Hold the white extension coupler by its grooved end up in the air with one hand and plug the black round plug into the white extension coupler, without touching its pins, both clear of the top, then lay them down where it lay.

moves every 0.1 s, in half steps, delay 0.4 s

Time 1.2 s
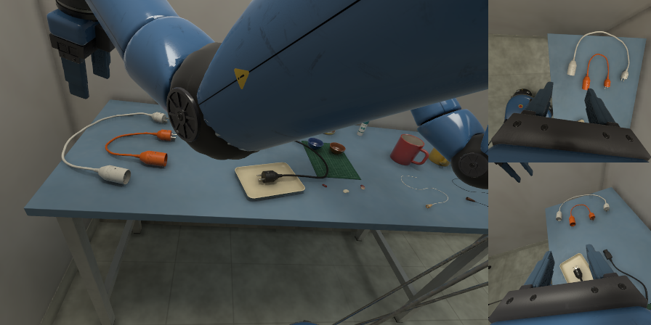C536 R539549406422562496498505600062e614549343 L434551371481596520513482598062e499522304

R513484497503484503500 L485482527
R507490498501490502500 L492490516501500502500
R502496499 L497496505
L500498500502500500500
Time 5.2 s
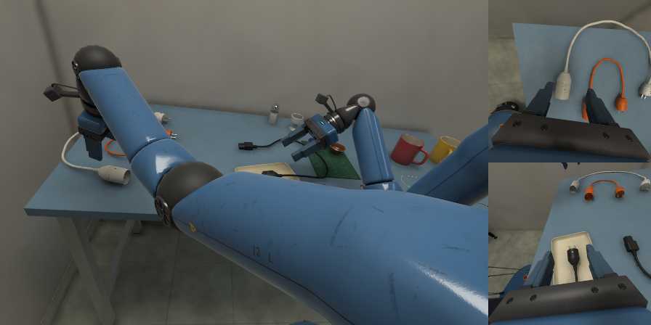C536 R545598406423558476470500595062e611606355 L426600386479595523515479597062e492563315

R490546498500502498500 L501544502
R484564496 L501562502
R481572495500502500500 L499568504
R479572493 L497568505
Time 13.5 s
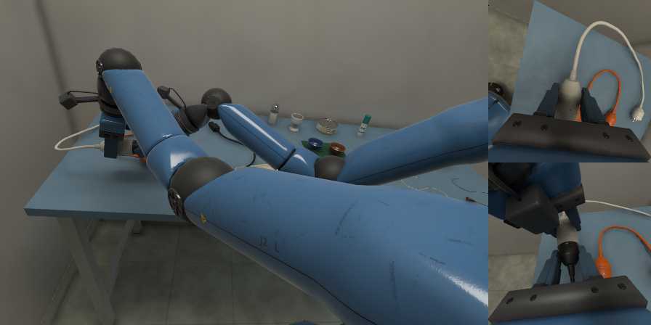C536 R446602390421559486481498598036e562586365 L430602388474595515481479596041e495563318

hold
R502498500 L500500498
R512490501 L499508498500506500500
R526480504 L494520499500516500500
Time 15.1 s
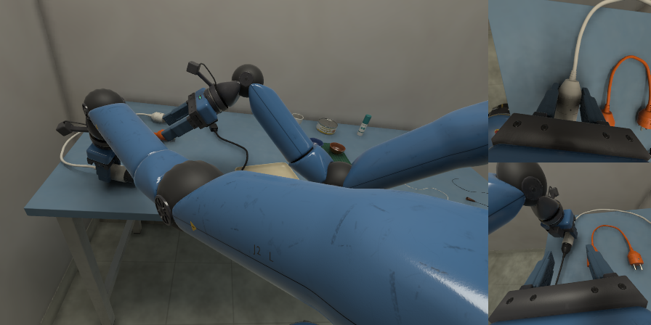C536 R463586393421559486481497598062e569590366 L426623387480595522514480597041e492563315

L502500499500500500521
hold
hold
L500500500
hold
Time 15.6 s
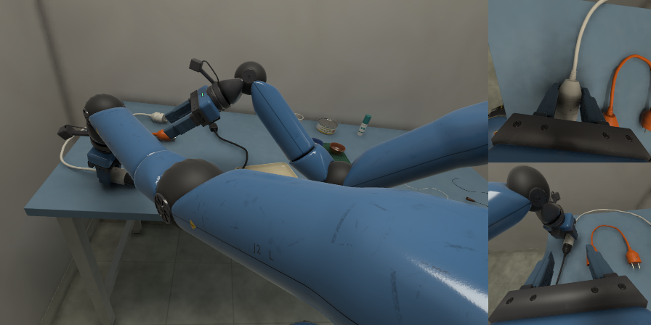C536 R464585394421559486480497598062e569590367 L426625387481595523515480597041e491562315

hold
L500488498
L503468495
L509446490
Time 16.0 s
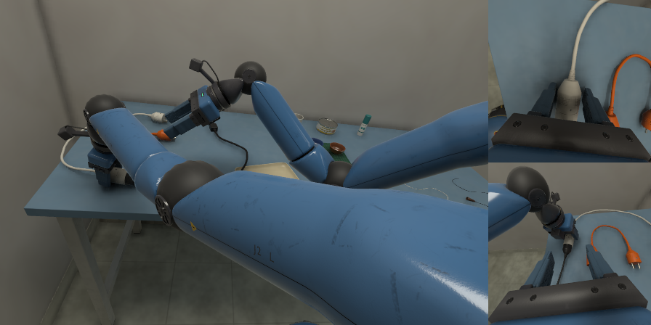C536 R464585394421559486480497598062e569590367 L426625387481595523515480597058e492563315

L512426486
L514420485
L514422485
L512436486
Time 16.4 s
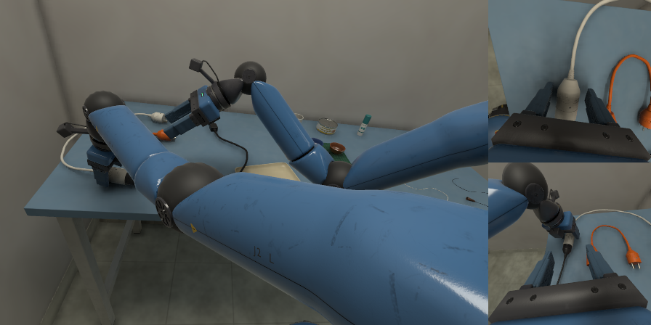C536 R464585394421559486480498598062e569590367 L426622386481595523515480597062e492564315

L509450490
L506466493
hold
hold
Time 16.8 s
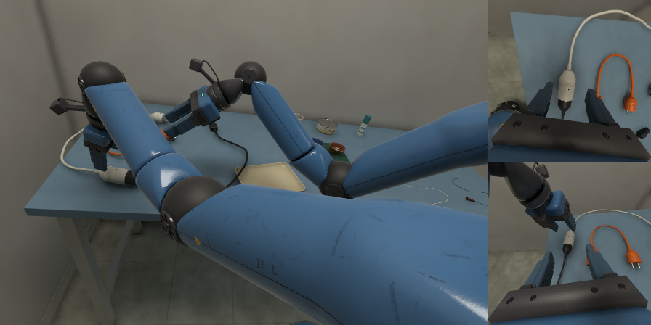C536 R464585394421559486480497598062e569590367 L429605383480595523515480597062e494567313

L500500500
hold
hold
hold
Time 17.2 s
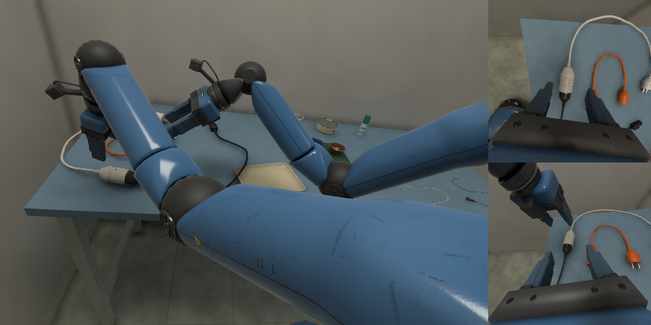C536 R464585394421559486480497598062e569590367 L430597382480595523515480597062e493567313

hold
hold
hold
hold
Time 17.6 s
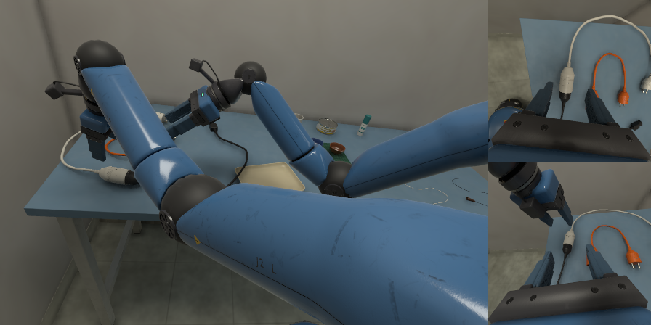C536 R464585394421559486480497598062e569590367 L430598382481595523515480597062e493567313

hold
hold
hold
hold
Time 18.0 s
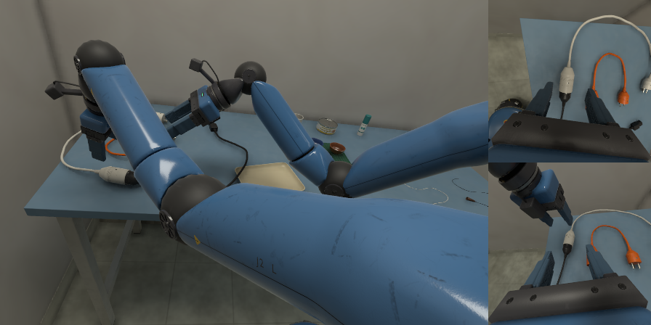C536 R464585394421559486480497598062e569590367 L430598382481595523515480597062e493567313

done
